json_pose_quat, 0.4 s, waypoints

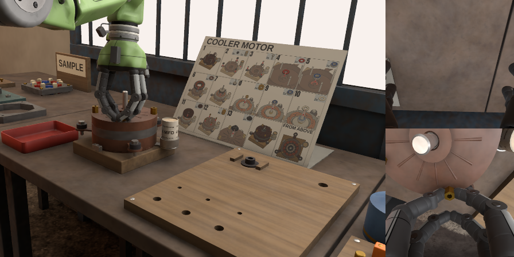R 365 -1 101, -11 -13 -98, 74 -67 1, 7, tips 18 -12 147, 18 12 147, -18 6 145, -18 -5 145. L 522 358 125, 0 0 -100, -31 95 0, 126, tips 19 86 139, 18 -86 139, -18 -86 139, -18 86 139. Base. Camera 82 -681 307, 54 79 -30, 83 -55 6
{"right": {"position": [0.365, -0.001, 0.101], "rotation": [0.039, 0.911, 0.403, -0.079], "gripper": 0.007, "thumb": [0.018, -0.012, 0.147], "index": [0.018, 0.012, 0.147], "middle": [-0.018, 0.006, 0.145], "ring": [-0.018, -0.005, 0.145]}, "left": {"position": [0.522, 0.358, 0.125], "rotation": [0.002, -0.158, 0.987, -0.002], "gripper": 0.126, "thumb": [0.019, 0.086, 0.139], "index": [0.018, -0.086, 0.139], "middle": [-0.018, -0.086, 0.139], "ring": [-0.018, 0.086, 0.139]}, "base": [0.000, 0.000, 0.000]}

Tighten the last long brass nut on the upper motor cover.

{"right": {"position": [0.362, 0.002, 0.102], "rotation": [0.030, 0.947, 0.310, -0.082], "gripper": 0.000, "thumb": [0.018, -0.001, 0.142], "index": [0.017, -0.004, 0.140], "middle": [-0.018, -0.007, 0.139], "ring": [-0.018, 0.008, 0.139]}, "left": {"position": [0.522, 0.357, 0.125], "rotation": [0.001, -0.158, 0.987, -0.002], "thumb": [0.019, 0.087, 0.139], "index": [0.018, -0.087, 0.139], "middle": [-0.018, -0.085, 0.140], "ring": [-0.018, 0.087, 0.139]}}
